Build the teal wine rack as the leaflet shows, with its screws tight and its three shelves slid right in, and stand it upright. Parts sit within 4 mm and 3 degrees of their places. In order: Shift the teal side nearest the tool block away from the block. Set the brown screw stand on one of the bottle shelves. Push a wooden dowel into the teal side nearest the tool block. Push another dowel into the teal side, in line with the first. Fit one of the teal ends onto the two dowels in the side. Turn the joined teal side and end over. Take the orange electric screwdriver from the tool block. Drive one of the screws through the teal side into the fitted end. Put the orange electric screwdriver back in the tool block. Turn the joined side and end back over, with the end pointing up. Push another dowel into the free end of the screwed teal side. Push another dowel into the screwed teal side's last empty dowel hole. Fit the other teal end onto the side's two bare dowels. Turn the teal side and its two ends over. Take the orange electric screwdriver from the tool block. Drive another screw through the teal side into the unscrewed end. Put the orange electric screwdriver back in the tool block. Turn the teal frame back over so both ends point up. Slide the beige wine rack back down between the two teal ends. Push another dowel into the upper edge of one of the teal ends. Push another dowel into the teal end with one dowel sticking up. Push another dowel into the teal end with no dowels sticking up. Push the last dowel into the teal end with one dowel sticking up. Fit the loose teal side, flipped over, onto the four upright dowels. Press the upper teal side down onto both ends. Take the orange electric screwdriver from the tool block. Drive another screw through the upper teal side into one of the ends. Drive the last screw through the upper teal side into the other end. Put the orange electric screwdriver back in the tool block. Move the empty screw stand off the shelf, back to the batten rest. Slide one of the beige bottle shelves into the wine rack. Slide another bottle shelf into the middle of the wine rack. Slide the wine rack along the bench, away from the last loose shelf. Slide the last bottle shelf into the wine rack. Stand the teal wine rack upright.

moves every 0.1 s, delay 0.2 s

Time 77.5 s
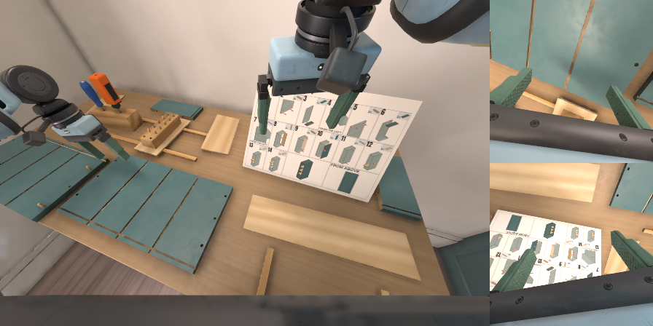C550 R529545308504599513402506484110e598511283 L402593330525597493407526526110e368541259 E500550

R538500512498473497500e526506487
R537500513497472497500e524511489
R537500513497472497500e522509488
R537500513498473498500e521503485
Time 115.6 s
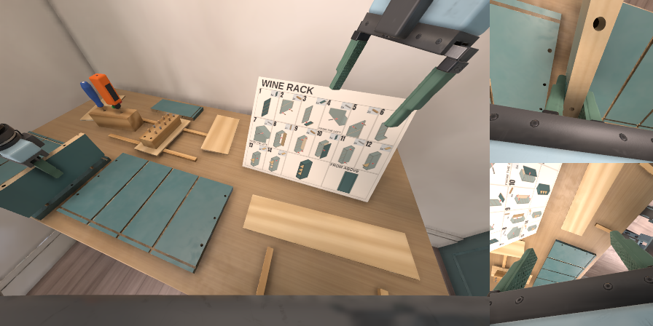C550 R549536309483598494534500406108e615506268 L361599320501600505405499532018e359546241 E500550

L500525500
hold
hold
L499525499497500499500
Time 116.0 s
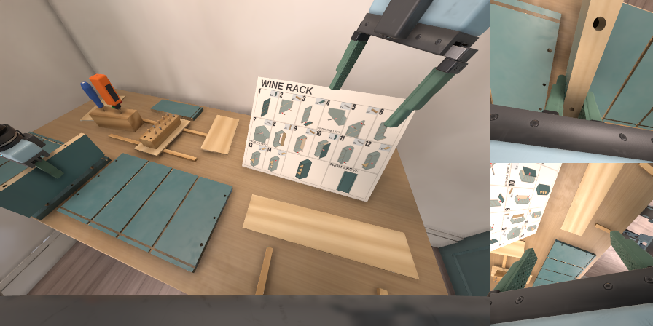C550 R549536309483598494534501406108e615506269 L360599320500600505405498531018e358547241 E500550

L499525498499500498500
L499524497501500498500
L498524497502500498500
L499524498499500498500
L500524501493500500500
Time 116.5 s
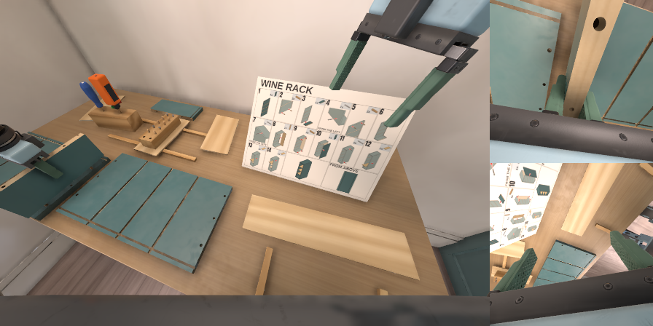C550 R549536309483598494534500406108e615506268 L360599319499600506405498531018e358546239 E500550

L501524503490500501500
L501524503489500502500
L501525503
hold
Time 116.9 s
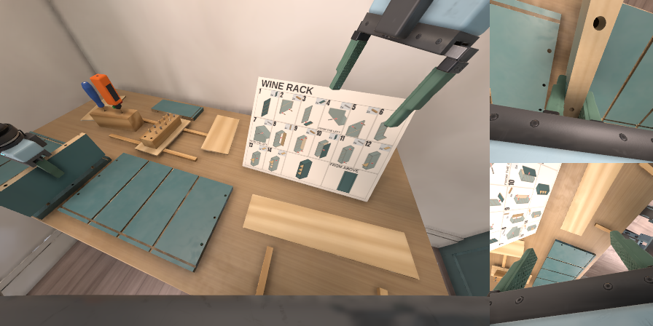C550 R549536309483598495534501406108e615506269 L361600321499600502405499531018e359547243 E500550

L499525498496501500500
L498525496500501498500
L498525495503501497500
L498525494505501496500
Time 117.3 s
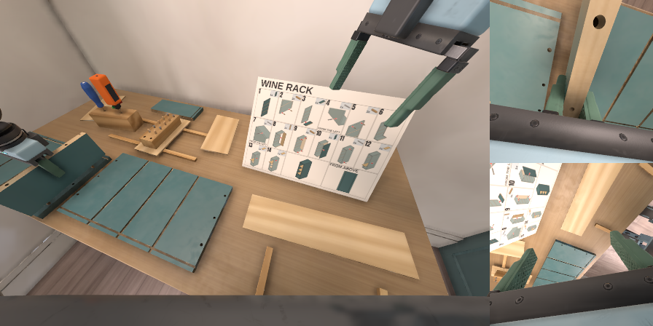C550 R549536309483598494534500406108e615506268 L360600320498600502405498531018e359547243 E500550

hold
L498524495
L498524497498500498500
L499524499493500500500
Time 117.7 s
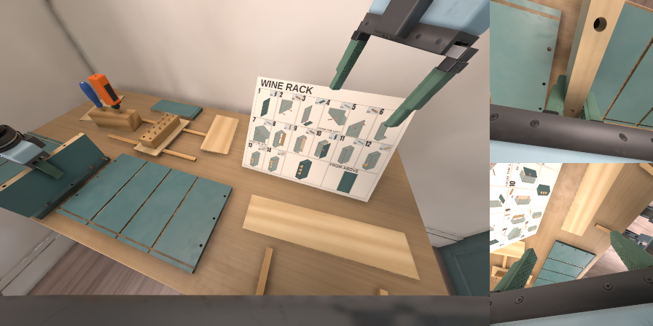C550 R549536309483598494534500406108e615506268 L360600320499600506405498531018e358547240 E500550

L500524500490500501500
L500525500489500502500
L500525500490500502500
L500525501
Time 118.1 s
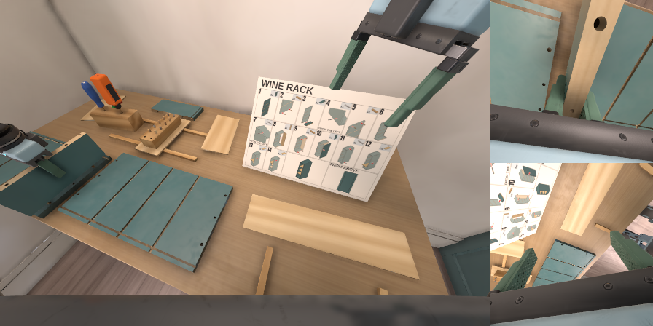C550 R549536309483598494534501406108e615506269 L361600321499600502405498531018e359547244 E500550

L499525499496500499500
L498524497501500498500
L498525496505500497500
L498524495506501496500
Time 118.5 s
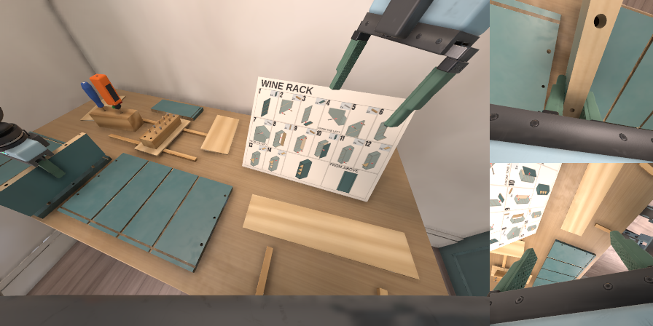C550 R549536309483598494534500406108e615506268 L360600320498600501405498531018e359547243 E500550

L498524496503500497500
L499524497498500498500
L499524498496500499500
L499524498495500500500
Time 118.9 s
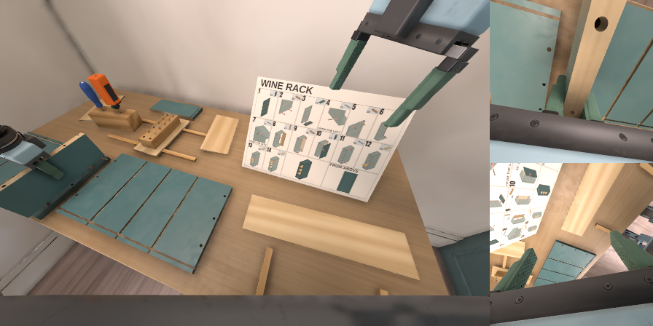C550 R549536309483598494534500406108e615506268 L360600320500600506405498532018e358547240 E500550

L499525497
hold
hold
L498519497496500500500
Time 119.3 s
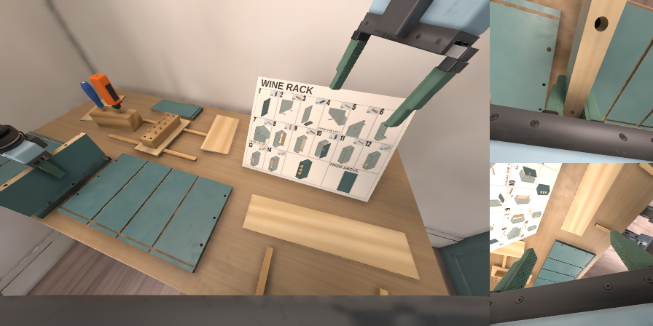C550 R549536309483598494534500406108e615506268 L361600321500600505405498532018e358547241 E500550

L498513497497500500500
L499508497499500499500
L499503497500500500500
L499502498
hold
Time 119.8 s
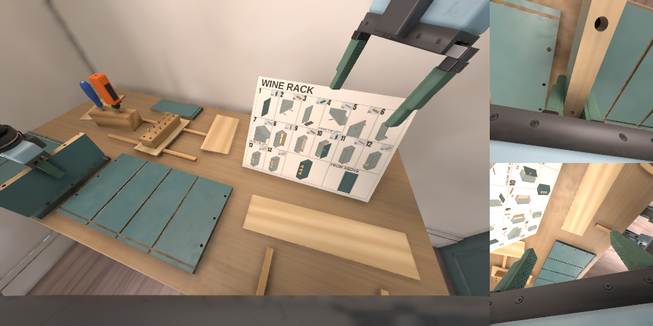C550 R549536309483598494534500406108e616505268 L361600320500600505405498532018e359547239 E500550

hold
hold
L499500499
L499498499
hold
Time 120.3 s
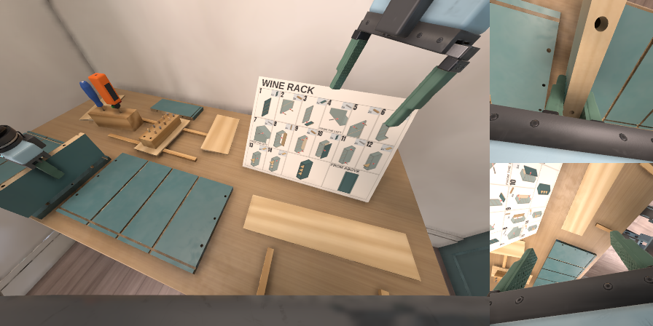C550 R549536309484598494534500406108e616505268 L361600319500600505405498532018e359547239 E500550

hold
hold
L501497500
L500495500
L500496500
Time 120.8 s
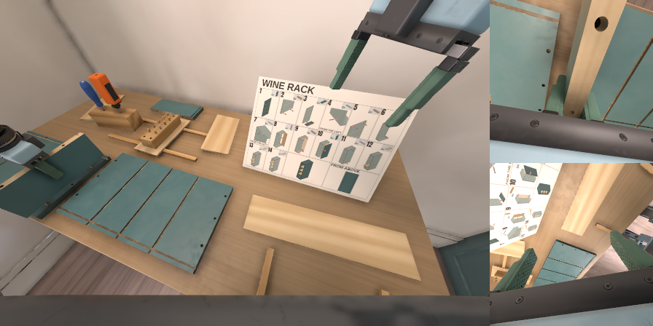C550 R549536309484598494534500406108e616505268 L361600319500600505405498532018e359547239 E500550

L500498500
hold
hold
L500495500
L500491500
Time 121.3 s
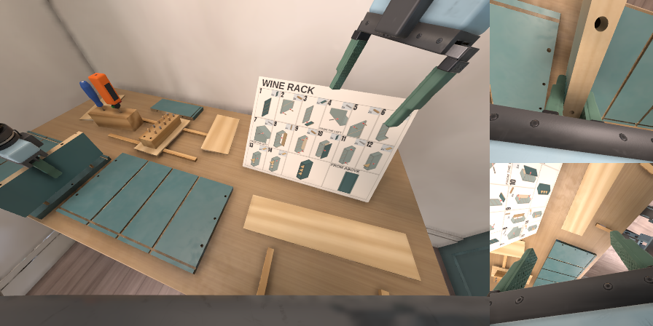C550 R549536309484598494534500406108e616505268 L361599319500600505405498532018e359547239 E500550

L500488500
L501489500
L501493500
hold
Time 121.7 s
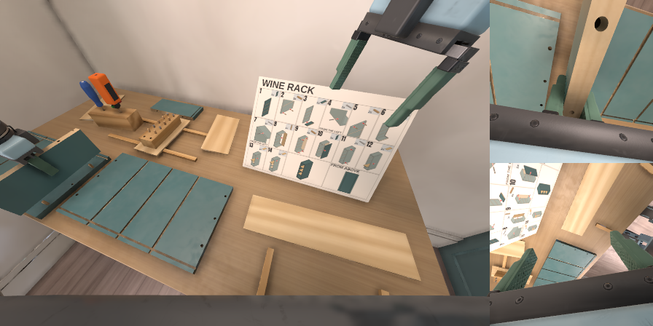C550 R549536309484598494534500406108e616505268 L361595319500600505405498532018e359546239 E500550

hold
L499501500
L499503501500501499500
L499507503
L499509505500501499500
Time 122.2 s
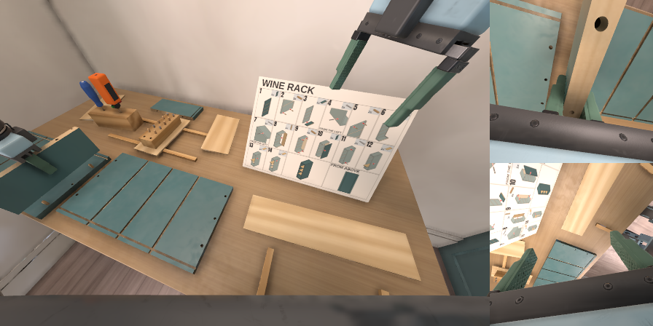C550 R549536309484598494534500406108e616505268 L361595319500600505405498532018e359546239 E500550

L498510505500501499500
L499509504500501499500
L499508502
L500506500
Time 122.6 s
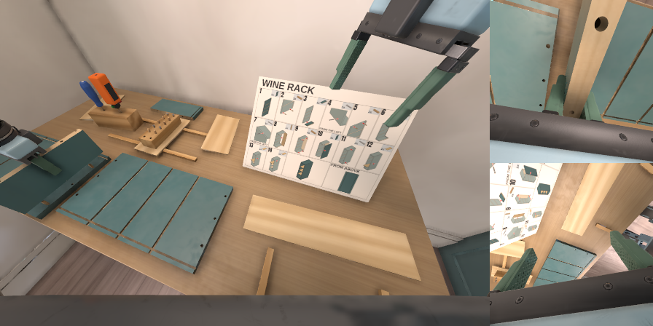C550 R549536309484598494534500406108e616505268 L360599321502600505406500533018e360547241 E500550

L500505500
L500505500
L500506500
L500507500
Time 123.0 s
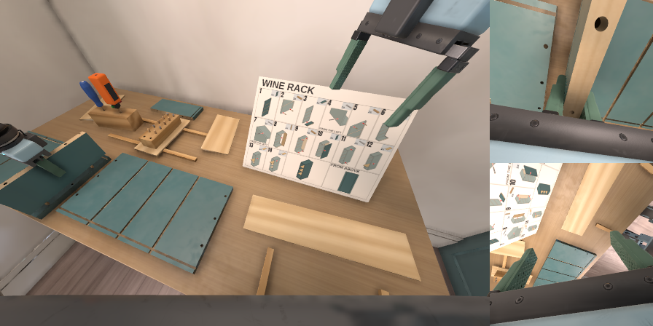C550 R549536309484598494534500406108e616506268 L360601322502600505406500534018e360548242 E500550

hold
hold
L499508500
L499511500
L500514500
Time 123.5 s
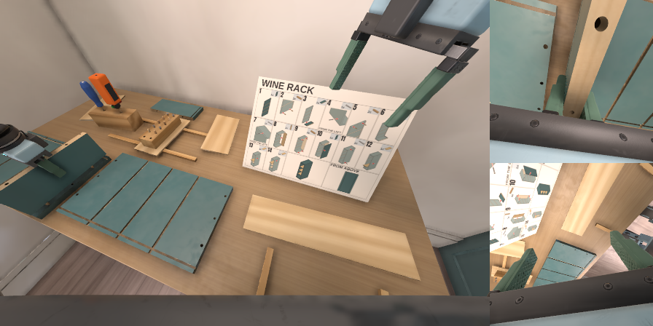C550 R549536309483598494534500406108e615506268 L360601322502600505406500534018e360548242 E500550

L500517500
L500519500
L499521500
hold
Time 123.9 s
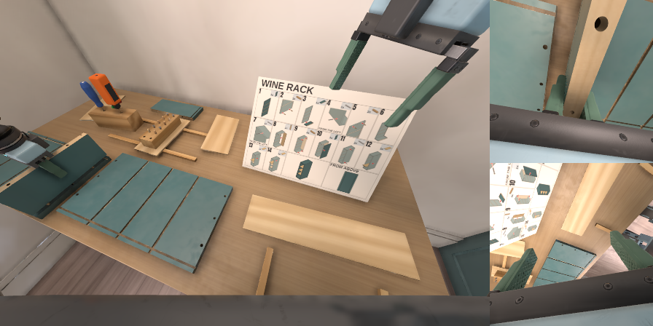C550 R549536309483598494534500406108e615506268 L360602322502600505406500534018e360549242 E500550

hold
hold
L499521499501501499500
L499522498504501499500
L498522497505501498500
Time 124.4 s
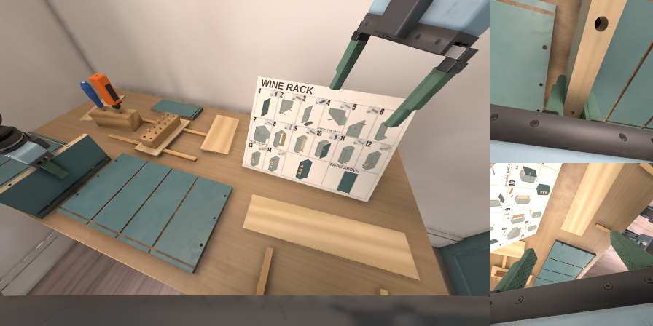C550 R549536309483598494534500406108e615506268 L360603322502600505406500534018e359549242 E500550

L498523497
L499523498501501500500
L500523500495500501500
L500524502492500502500
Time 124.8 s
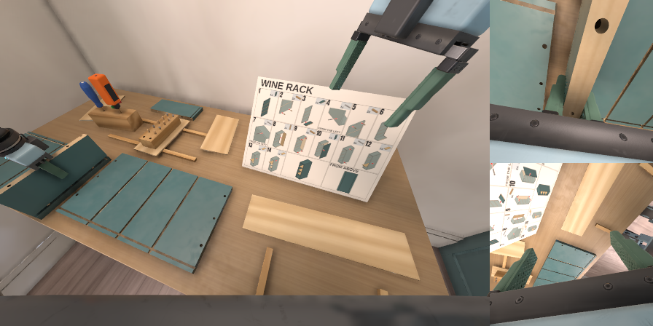C550 R549536309483598494534500406108e615506268 L360603322503600508406500534018e359549241 E500550

L500523502492500503500
L500524501492500503500
L500525501
L499525500496500501500
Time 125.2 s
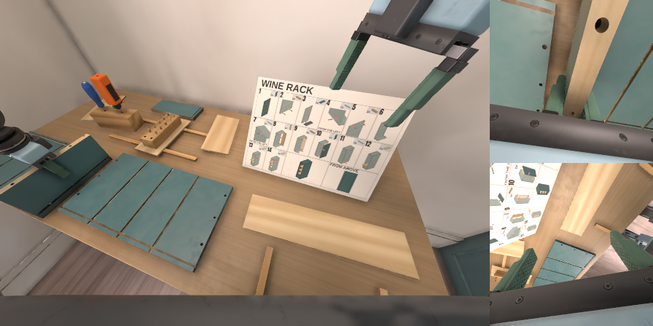C550 R549536309483598494534501406108e615506269 L360604323502600505406500534018e360550244 E500550

L498525498501501499500
L498525496504501498500
L498524496505501498500
hold
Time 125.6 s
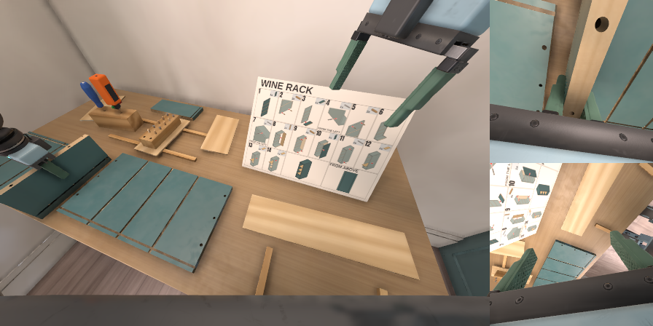C550 R549536309483598494534500406108e615506268 L359604322503600507406500534018e359549241 E500550

hold
L499524498499501500500
L500524500494500502500
L500524501492500503500
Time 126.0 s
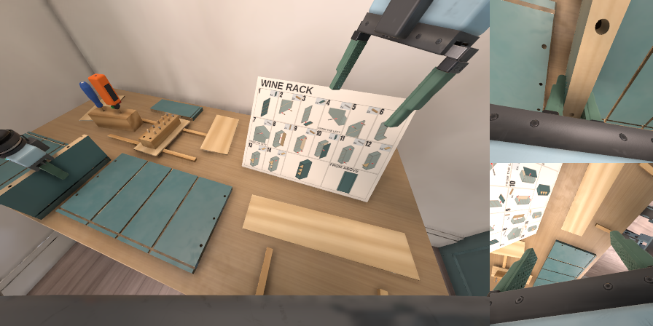C550 R549536309483598494534500406108e615506268 L360604322503600509406500534018e359549241 E500550

L500524501490500503500
L500525501
hold
L499525500496500501500
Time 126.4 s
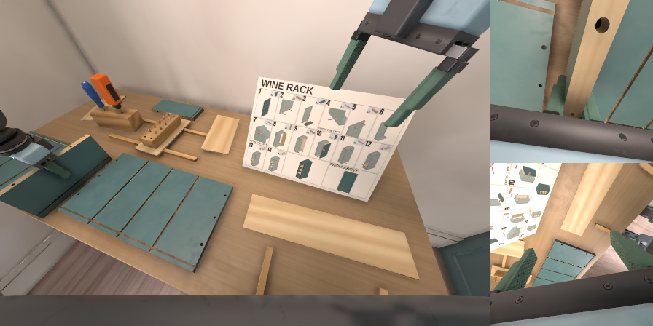C550 R549536309483598494534501406108e615506269 L360604323502600505406500534017e360550244 E500550

L498525497501501499500
L498524496504501499500
L498524496505501498500
L499524497503501499500
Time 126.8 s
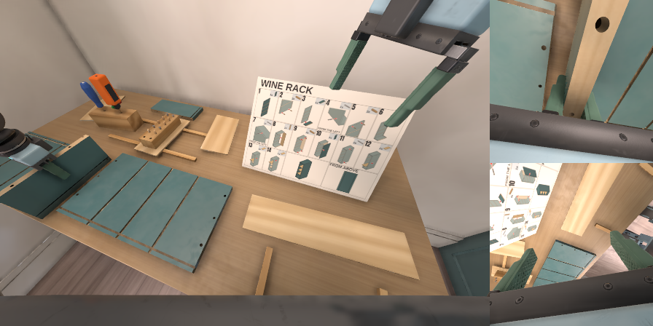C550 R549536309483598494534500406108e615506268 L359605322502600507406500534018e359549241 E500550

L499524498499501500500
L499524498497501501500
L499525498496501501500
L499525498
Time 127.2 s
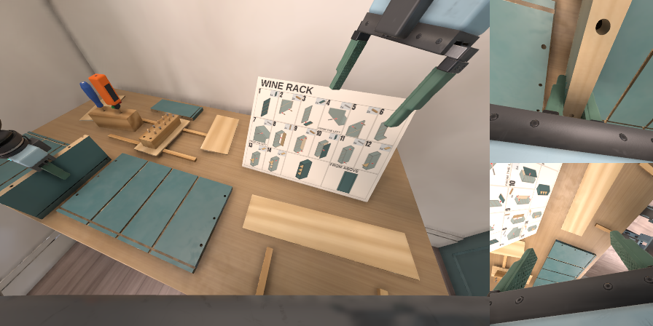C550 R549536309483598494534500406108e615506268 L360605323503600509406500534018e359550241 E500550

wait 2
L499521498
L499516498497500501500
L499511498498500501500
L499506498499500500500
